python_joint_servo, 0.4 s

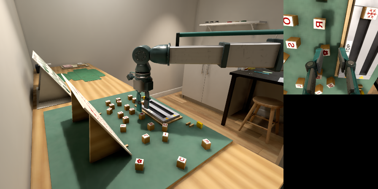R joints 46 89 132 157 0 -89 35, 566 -543 65, 0 0 -100, -99 -14 0, 32. Torso joints 641. Base. Camera 899 -44 370, -51 -77 -38, -83 55 -1
arm.servo_j([0.810, 1.546, 0.132, 0.157, -0.003, -1.547, 0.616])
arm.gripper.move(0.032)
torso.move(0.641)
base.move(0.000, 0.000, 0.000)

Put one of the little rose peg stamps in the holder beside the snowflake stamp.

arm.servo_j([0.787, 1.541, 0.131, 0.156, 0.000, -1.542, 0.612])
